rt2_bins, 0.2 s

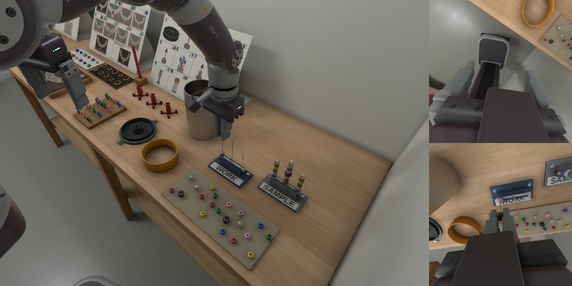R 530 -345 130, 0 0 -100, -34 -94 0, 12. L 346 -53 293, 0 0 -100, 0 -100 0, 94. Base. Camera 50 -518 592, 66 27 -70, 37 -93 -1

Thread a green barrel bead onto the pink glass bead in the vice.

0 128 128 127 128 128 128 230 128 128 128 128 128 128 0 128 128 128
